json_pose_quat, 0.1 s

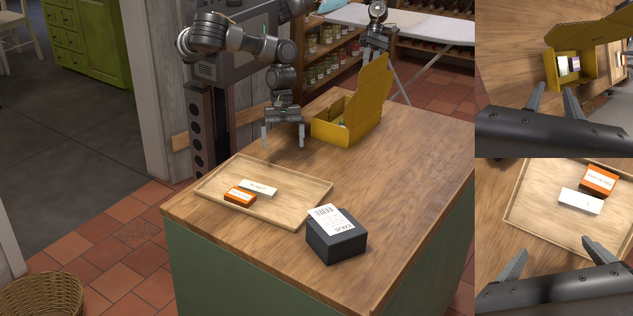R 535 -341 111, 23 -25 -94, -73 -68 0, 105. L 530 223 186, 21 -53 -82, -38 -82 44, 36. Base. Camera 1315 -1428 920, -56 63 -54, 76 65 -4
{"right": {"position": [0.535, -0.341, 0.111], "rotation": [0.068, 0.904, -0.393, 0.157], "gripper": 0.105}, "left": {"position": [0.530, 0.223, 0.186], "rotation": [0.257, 0.941, -0.158, 0.154], "gripper": 0.036}, "base": [0.000, 0.000, 0.000]}

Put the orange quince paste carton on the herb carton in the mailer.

{"right": {"position": [0.531, -0.386, 0.108], "rotation": [0.084, 0.868, -0.466, 0.153]}, "left": {"position": [0.529, 0.223, 0.186]}}
